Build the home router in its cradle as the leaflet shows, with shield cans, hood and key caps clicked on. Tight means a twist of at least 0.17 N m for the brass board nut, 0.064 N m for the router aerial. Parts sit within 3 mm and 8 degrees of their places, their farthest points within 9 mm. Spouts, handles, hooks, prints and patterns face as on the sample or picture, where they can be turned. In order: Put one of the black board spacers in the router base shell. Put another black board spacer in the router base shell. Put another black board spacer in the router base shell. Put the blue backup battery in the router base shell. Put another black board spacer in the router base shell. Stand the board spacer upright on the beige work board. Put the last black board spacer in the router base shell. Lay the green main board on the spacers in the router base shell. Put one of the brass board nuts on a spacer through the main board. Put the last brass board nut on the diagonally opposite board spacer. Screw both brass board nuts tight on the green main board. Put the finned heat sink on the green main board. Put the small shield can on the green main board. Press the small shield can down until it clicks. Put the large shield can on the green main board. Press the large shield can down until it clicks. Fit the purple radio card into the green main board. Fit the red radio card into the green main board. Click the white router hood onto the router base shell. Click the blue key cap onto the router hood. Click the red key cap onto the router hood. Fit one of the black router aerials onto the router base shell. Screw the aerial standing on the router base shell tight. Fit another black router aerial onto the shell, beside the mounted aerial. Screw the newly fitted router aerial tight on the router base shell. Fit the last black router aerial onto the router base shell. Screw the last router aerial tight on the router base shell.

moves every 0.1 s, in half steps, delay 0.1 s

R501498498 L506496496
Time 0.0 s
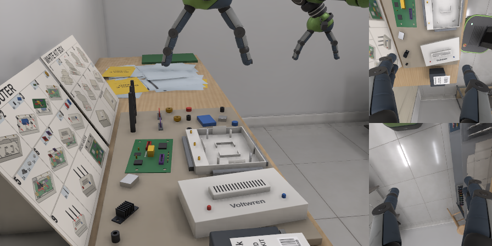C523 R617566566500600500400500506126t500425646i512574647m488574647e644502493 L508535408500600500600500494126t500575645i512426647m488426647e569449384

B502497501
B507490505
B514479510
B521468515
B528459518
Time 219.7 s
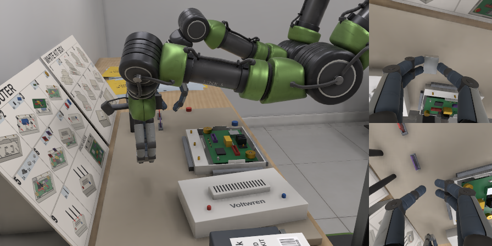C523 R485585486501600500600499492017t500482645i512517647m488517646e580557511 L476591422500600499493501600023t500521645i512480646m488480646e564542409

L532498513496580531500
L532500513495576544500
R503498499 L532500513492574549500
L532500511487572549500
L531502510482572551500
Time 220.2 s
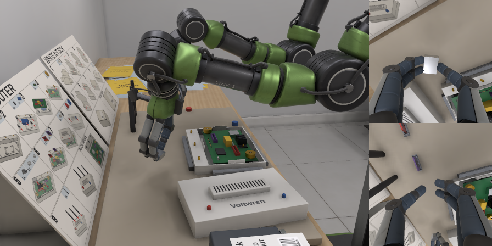C523 R485585486501600500600499492017t500482645i512517647m488517646e580557511 L482591425473596502549512587023t500521645i512480646m488480646e576550410

L530500512477570549500
L532502513471570546500
L532500513465570541500
L532502513460570536500
L529500514457570530500
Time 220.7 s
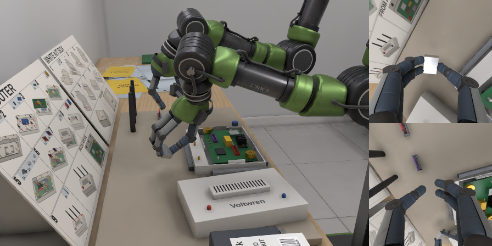C523 R485585486501600500600499492017t500482645i512517647m488517646e580557511 L488591427444582506575548546023t500521645i512480646m488480646e592557412

L529500514453568524500
L531498515449568518500
L531498515447568513500
L531498515447570510500
L532500513446570507500
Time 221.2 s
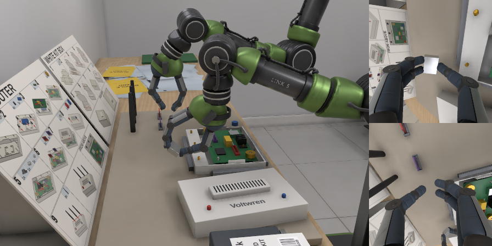C523 R485585486501600500600499492017t500482645i512517647m488517646e580557511 L494591431436576510574565485023t500521645i512480646m488480646e600559415

L529498514446570501500
L529498514445568494500
L526496515448568488500
L526498515450568483500
L524498514453570478500
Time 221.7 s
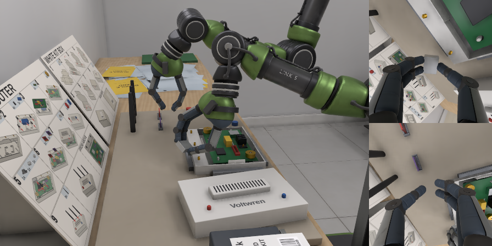C523 R485585486501600500600499492017t500482645i512517647m488517646e580557511 L500591434443582511552546428023t500521645i512480646m488480646e603560417

L525498512456570472500
L524496514458572467500
L523498513463572462500
L521496512467572458500
L521498512472572456500
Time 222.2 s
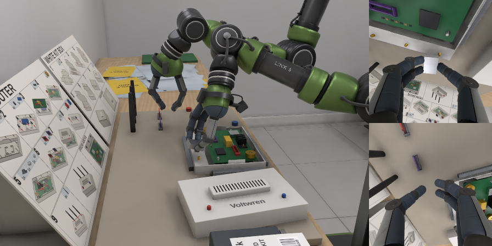C523 R485585486501600500600499492017t500482645i512517647m488517646e580557511 L505591436469595507511511401023t500521645i512480646m488480646e598558420

L521498512477574456500
L523500513481576460500
L525498512487580472500
L530498512493586486500
L532498513498590495500
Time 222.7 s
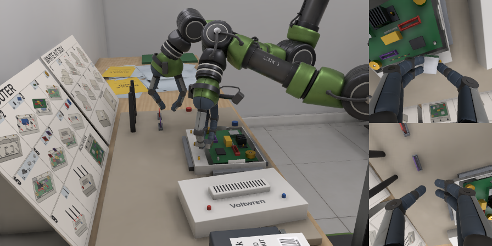C523 R485585486501600500600499492017t500482645i512517647m488517646e580557511 L510591439498600501462500407023t500521645i512480646m488480646e595557422

L533498514500590500500
L533502514500590500500
L532504513502588501500
L527508513502582501500
L523514511502572501500
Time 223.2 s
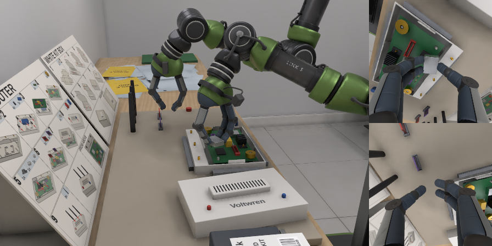C523 R485585486501600500600499492017t500482645i512517647m488517646e580557511 L517591442501600500410501457023t500521645i512480646m488480646e609561416

L521520508502556501500
L515524505502538501500
L508518502502520501500
Lt500492498m500509497
L502502501500502500500
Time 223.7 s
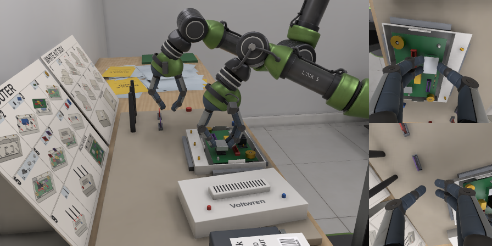C523 R485585486501600500600499492017t500482645i512517647m488517646e580557511 L520596444501600500401501489023t500521645i512480646m488480646e615562414

hold
L502498501
hold
L500500500498498499500
L499504502496498498500
L499508502
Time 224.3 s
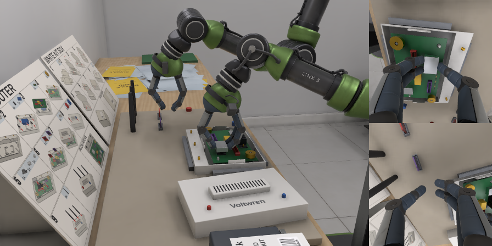C523 R485585486501600500600499492017t500482645i512517647m488517646e580557511 L520596444501600500401501489023t500521645i512481646m488481646e614562414

L502510501
L503510499498500499500
L503510499
hold
hold
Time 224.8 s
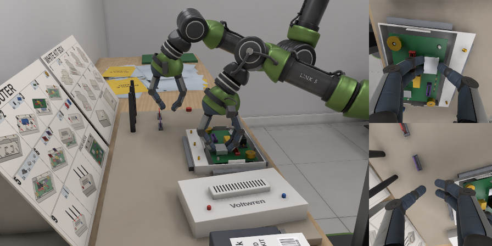C523 R485585486501600500600499492017t500482645i512517647m488517646e580557511 L520598444502600498401502489023t500521645i512481646m488481646e614562414

L502500501
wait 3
Lt500493498i500506498m500506498
Lt500498499i500502499m500502499
Lt500501500i500499500m500499500
Lt500502500i500498500m500498500
Lt500503500i500497500m500497500
Lt500503500i500497500m500497500
Li500497500
Lt500502500
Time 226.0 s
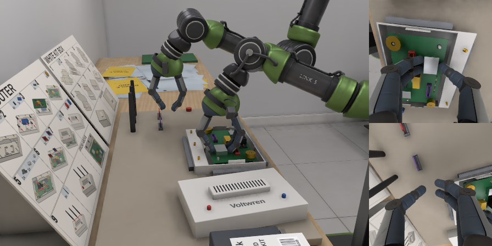C523 R485585486501600500600499492017t500482645i512517647m488517646e580557511 L520598444502600498401502489032t500526645i512476646m488477646e614562414

Lt500502500m500499500
L503492499t500501500
L503484499499500502500i500499500m500498500
L502474501499500506500
L500470500501500512500i500499500
L487478498500500513500
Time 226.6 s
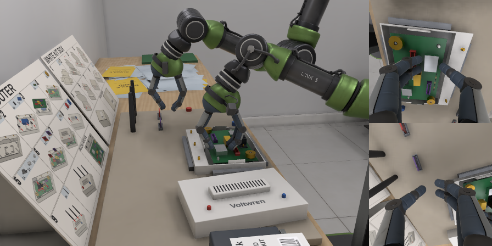C523 R485585486501600500600499492017t500482645i512517647m488517646e580557511 L520596444500600498401500489035t500527645i512475646m488475646e614562414

L471488495501500516500
L467498495499500515500
L471502495502500514500
L484506497
L495512497499500506500
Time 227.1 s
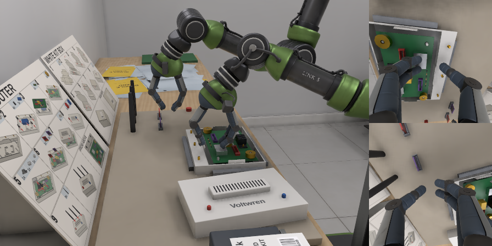C523 R485585486501600500600499492017t500482645i512517647m488517646e580557511 L514594443489599499401489489035t500527645i512475646m488475646e615562414

L500516500
L502520501499500502500
L502524501i500499501m500499501
L500528500
L500530500i500497502
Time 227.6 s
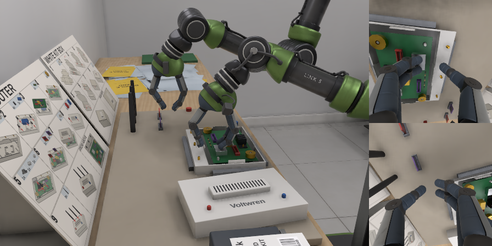C523 R486585486500600500600500492017t500482645i512517647m488517646e580557511 L514595443488599499401488489033t500527645i512477645m488476645e615561414

L501530498i500496503m500497503
Lm500497503
L498528499i500496504m500496504
L498520499i500495504
L498508499i500494504m500495504
L498496499m500495504
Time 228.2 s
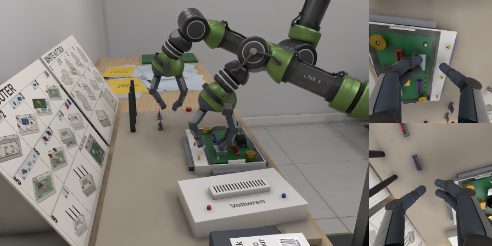C523 R486585486500600500600500492017t500482645i512517647m488517646e580557511 L514595443489599499401489489033t500527645i512476646m488476646e615562414

L500486500i500494503m500495503
L503486499m500496502
hold
Li500502498m500501498
Li500503498m500503498
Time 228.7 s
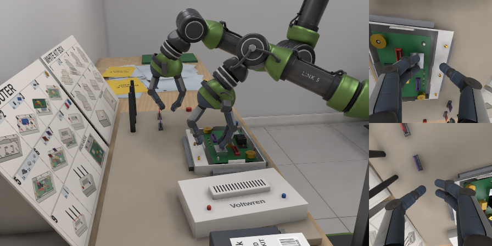C523 R485585486501600500600499492017t500482645i512517647m488517646e580557511 L513593443488599498401488489039t500527645i512471649m488471649e615562414

Li500503498
L500498500
L502486501
L502472501
L502474501
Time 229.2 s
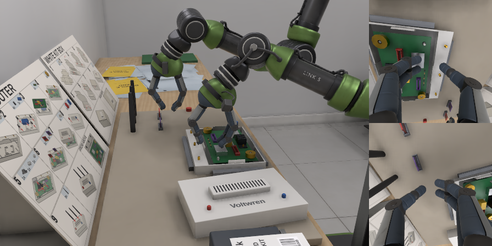C523 R485585486501600500600499492017t500482645i512517647m488517646e580557511 L513592443488599498401488489036t500527645i512474647m488474647e615562414

L502484501
hold
hold
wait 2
R502492501e498492499 L501494498e497494501
R502482501e498482499 L501482498e497482501
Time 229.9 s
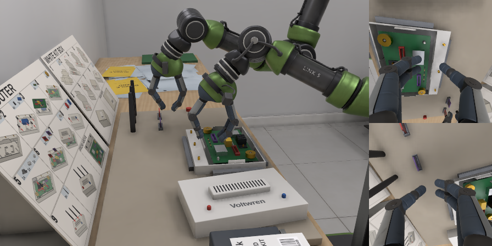C523 R485585486501600500600499492017t500482645i512517647m488517646e580557511 L514589443488599498401488489036t500527645i512474647m488474647e614561414

R502468501e498468499 L503468499e497468501
R503454499e498456499 L502454501e497456501
R503442499e496448498 L502444501e496450503
R503434499e495446497 L502436501e495446502
R502438501e495446497 L503438499e495448502
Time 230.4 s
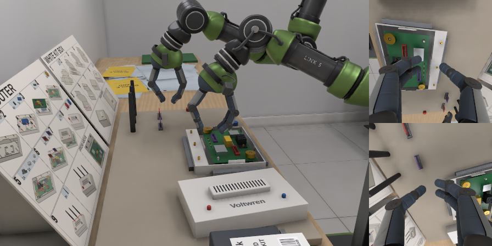C523 R485576486501600500600499492017t500482645i512517647m488517646e580548511 L513581443488599498401488489036t500527645i512474647m488474647e614553414

R500444500e496448498 L503444499e497448501
R500448500e498448499 L503448499e497448501
R501446498e498446499 L502448501e497448501
R503448499e498448499 L502450501e497448501
R503448499e498448499 L502448501e497448501
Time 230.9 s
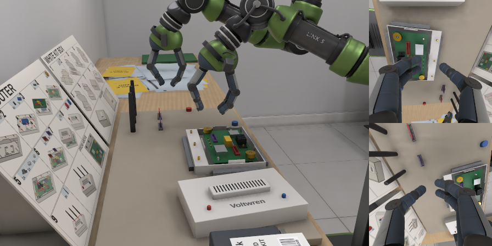C523 R485566486501600500600499492017t500482645i512517647m488517646e580539511 L513570443488599498401488489036t500527645i512474647m488474647e614544414

R502448501e498448499 L503448499e497448501
R502448501e498448499 L503446499e497448501
R502448501e498448499 L503448499e497448501
R503450499e498448499 L503450499e497448501
R503450499e498448499 L502450501e497448501
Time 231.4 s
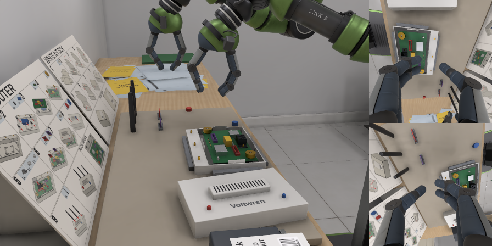C523 R485553486501600500600499492017t500482645i512517647m488517646e580526511 L513557443488599498401488489036t500527645i512474647m488474647e614530414

R503448499e498448499 L502450501e497448501
R502448501e498448499 L502448501e497448501
R502450501e498448499 L503450499e500448500
R502458501e502448501 L503458499e501448498
R503470499e502460501 L503470499e503458499
